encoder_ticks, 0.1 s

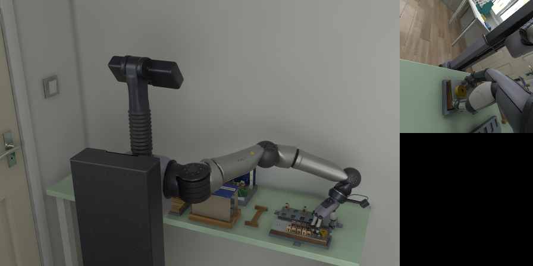R joints 99 32 -65 53 -133 104 -30, 301 -536 44, 0 0 -100, -66 75 0, 35, tips 14 14 105, 20 63 105, 4 61 105, -8 34 55. Torso joints 706. Base. Camera -1073 -601 917, 87 32 -36, 34 -94 -1
3176,2408,1311,2654,530,3228,1712,35,14,14,105,20,63,105,4,61,105,-8,34,55,706,0,0,2048

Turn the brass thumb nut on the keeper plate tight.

3184,2257,1286,2821,414,3027,1351,35,13,15,105,20,63,105,5,63,105,-8,34,55,706,0,0,2048
